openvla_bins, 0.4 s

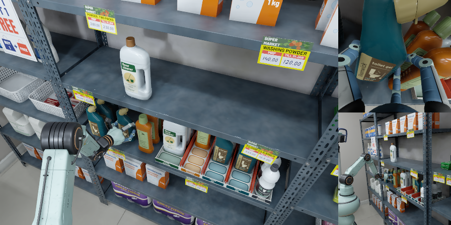R -202 76 1276, 54 -37 75, 83 37 -42, 73, tips 0 -81 144, 19 18 148, -19 19 148. Base. Camera 1071, 0 -72 -69

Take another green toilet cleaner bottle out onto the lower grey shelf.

139 80 183 127 129 129 104 128 128 128 128 128 128 128 128 128 128 128 128
